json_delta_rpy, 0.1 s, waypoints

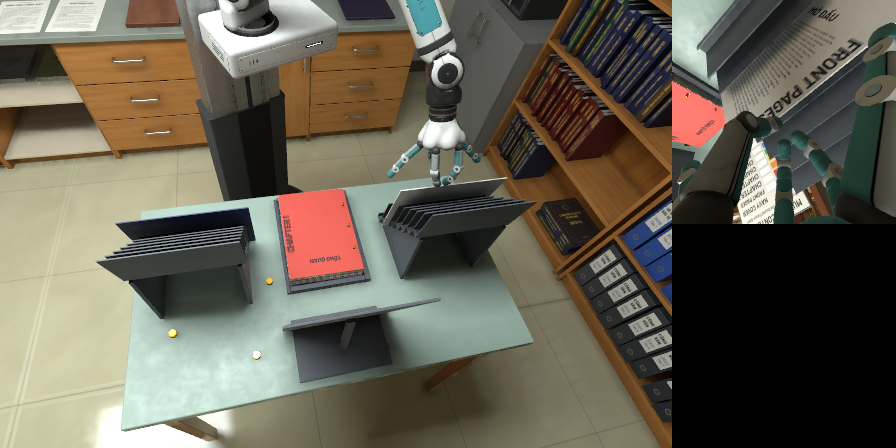R 656 194 314, 41 -6 -91, 82 -41 40, 18, tips 0 -17 146, 113 -36 129, 10 14 147, -10 15 147, -113 -36 129. Base. Camera 990 -401 978, -43 37 -82, 56 83 8

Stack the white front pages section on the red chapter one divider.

{"arm": {"position": {"x": -6.1, "y": 2.6, "z": -37.1}, "rotation": {"roll": 0.3, "pitch": -0.1, "yaw": -0.5}, "grip": 0.11, "thumb": {"thumb_x": 0.0, "thumb_y": -0.8, "thumb_z": 0.0}, "index": {"index_x": -0.5, "index_y": -0.2, "index_z": 0.5}, "middle": {"middle_x": 0.2, "middle_y": 0.2, "middle_z": 0.1}, "ring": {"ring_x": 0.1, "ring_y": -0.3, "ring_z": -0.1}, "little": {"little_x": 1.2, "little_y": 0.4, "little_z": 1.3}}, "base": {"forward": 0.0, "left": -0.6, "turn_left": 0.0}}
